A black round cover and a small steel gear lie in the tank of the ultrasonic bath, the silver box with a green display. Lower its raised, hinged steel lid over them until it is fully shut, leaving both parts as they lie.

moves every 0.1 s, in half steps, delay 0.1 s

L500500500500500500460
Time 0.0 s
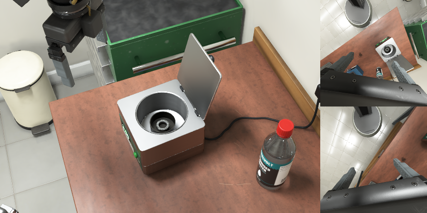C553 R428679308500600500543500590110e375588270 L460652394500600500543500590110e410588435

L517506513500496500460
L543516530498488502460
R500500500 L569528550496480503460e528508497
L585536561494476503466e538512495
L592538566494472503500
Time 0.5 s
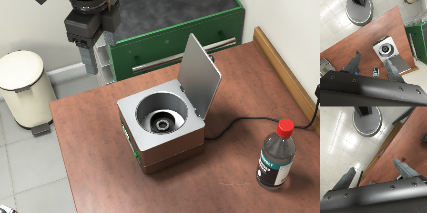C553 R428679308500600500543500590110e375587270 L470656402498600498533503594056e415589434

L592538566494472503500
L590540564494470503500
L590542564494470503500
L589544562494468503500
L589546562494466503500
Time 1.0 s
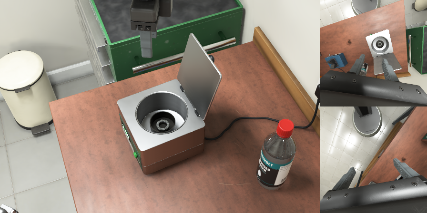C553 R428679308500600500543500590110e375587270 L492666417496600492508509599050e431597432

L587548561495464505500
L587552561493462505500
L584554557493460503500
L580554554493460503500
L568552548493462503500
